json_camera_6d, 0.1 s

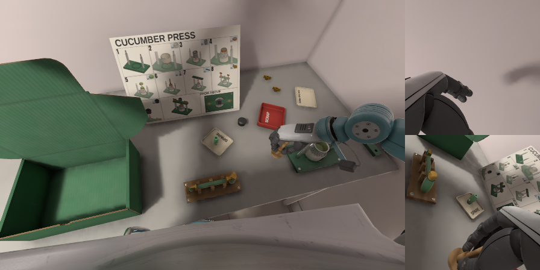R 244 45 541, 0 52 86, -88 -41 25, 9, tips 15 33 125, 21 58 125, 4 57 125. L -124 -399 197, 5 10 99, -11 99 -10, 96, tips 15 12 123, 21 -106 124, 4 -106 125. Base. Camera 561, 0 -52 -85
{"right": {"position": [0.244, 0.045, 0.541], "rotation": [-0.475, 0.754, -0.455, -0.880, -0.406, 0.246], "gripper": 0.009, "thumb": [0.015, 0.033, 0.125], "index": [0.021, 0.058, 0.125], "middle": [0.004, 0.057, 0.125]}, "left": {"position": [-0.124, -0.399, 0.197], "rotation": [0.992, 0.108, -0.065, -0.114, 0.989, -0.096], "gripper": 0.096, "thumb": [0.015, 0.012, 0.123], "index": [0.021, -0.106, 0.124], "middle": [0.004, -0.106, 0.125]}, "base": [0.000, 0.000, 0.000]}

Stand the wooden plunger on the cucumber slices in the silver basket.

{"right": {"position": [0.253, 0.011, 0.506], "rotation": [-0.532, 0.725, -0.437, -0.847, -0.455, 0.276], "gripper": 0.000, "thumb": [0.015, 0.041, 0.123], "index": [0.020, 0.053, 0.123], "middle": [0.004, 0.054, 0.124]}, "left": {"position": [-0.124, -0.399, 0.197], "rotation": [0.992, 0.108, -0.065, -0.114, 0.989, -0.096], "gripper": 0.096, "thumb": [0.015, 0.012, 0.123], "index": [0.021, -0.106, 0.124], "middle": [0.004, -0.106, 0.125]}, "base": [0.000, 0.000, 0.000]}
